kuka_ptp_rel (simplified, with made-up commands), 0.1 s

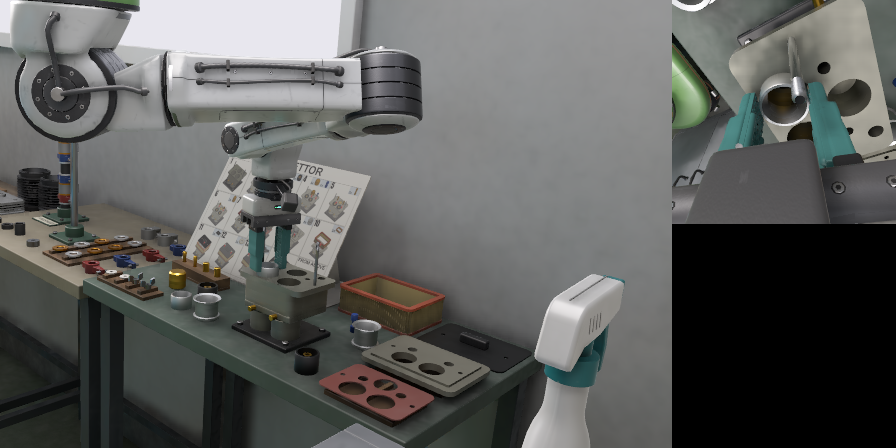R joints 47 96 -109 134 81 -72 12, 727 60 932, 0 0 -100, 97 -25 0, 39. Torso joints 435. Base. Camera -104 -782 1306, 75 62 -24, 65 -75 8

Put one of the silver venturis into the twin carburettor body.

PTP_REL {A1 -0.07, A2 -0.23, A3 -0.27, A4 -0.15, A5 -0.32, A6 0.06, A7 0.01}
GRIP(31.4)
